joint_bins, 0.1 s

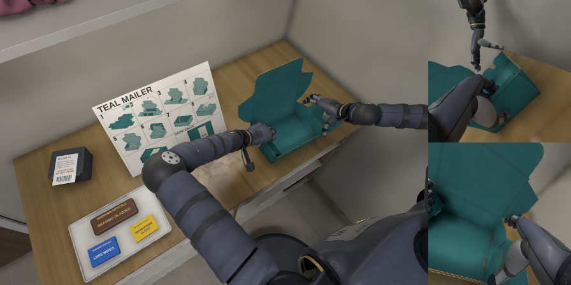R joints 59 69 -81 122 27 -54 76, 513 -264 87, 15 10 -98, 99 -5 14, 96, tips 15 -30 112, 21 123 113, 4 124 114, -13 124 110, -28 118 91. L joints 89 22 -127 89 22 11 46, 517 -51 44, 21 -33 -92, 3 94 -33, 36, tips 16 -23 125, 21 -76 126, 4 -74 126, -12 -68 122, -28 -69 109. Torso joints 758. Base. Camera 145 311 870, 47 -19 -86, -39 -92 -1

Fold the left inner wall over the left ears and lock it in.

127 127 128 127 126 129 129 255 128 128 128 128 128 128 128 128 128 128 128 128 128 128 128 128 128 128 128 128 128 128 57 128 128 128 128 128 128 128 128 128 128 128 128 128 128 128 128 128 128 128
